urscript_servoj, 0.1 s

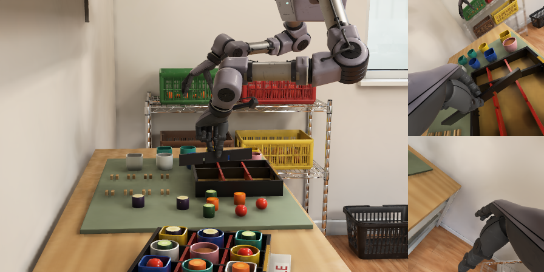R joints -35 45 130 16 -54 34, 340 -380 190, 0 0 -100, 100 0 0, 96, tips 15 -12 123, 26 105 124, 5 106 125, -16 106 122, -40 102 103. L joints -15 44 109 75 -71 -66, 337 359 117, 0 0 -100, -29 96 0, 1, tips 16 -37 125, 21 -53 125, 5 -54 125, -11 -40 66, -27 -38 60. Torso joints 732. Base. Camera 482 1916 478, -7 -98 -20, -100 7 0
servoj([-0.6071, 0.7936, 2.2693, 0.2803, -0.9441, 0.6012]) # right
rq_move(0) # right
set_thumb([0.015, -0.012, 0.123]) # right
set_index([0.026, 0.105, 0.124]) # right
set_middle([0.005, 0.106, 0.125]) # right
set_ring([-0.016, 0.106, 0.122]) # right
set_little([-0.040, 0.102, 0.103]) # right
servoj([-0.2661, 0.7629, 1.8993, 1.3083, -1.2417, -1.1544]) # left
rq_move(252) # left
set_thumb([0.016, -0.037, 0.125]) # left
set_index([0.021, -0.053, 0.125]) # left
set_middle([0.005, -0.054, 0.125]) # left
set_ring([-0.011, -0.040, 0.066]) # left
set_little([-0.027, -0.038, 0.060]) # left
set_torso([0.732])
set_base([0.000, 0.000, 0.0000])

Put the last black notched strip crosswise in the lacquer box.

servoj([-0.6073, 0.7949, 2.2693, 0.2783, -0.9441, 0.6026]) # right
servoj([-0.3394, 0.8206, 1.9199, 1.3857, -1.2685, -1.3091]) # left
rq_move(255) # left
set_thumb([0.018, -0.050, 0.121]) # left
set_index([0.020, -0.045, 0.121]) # left
set_middle([0.005, -0.050, 0.123]) # left
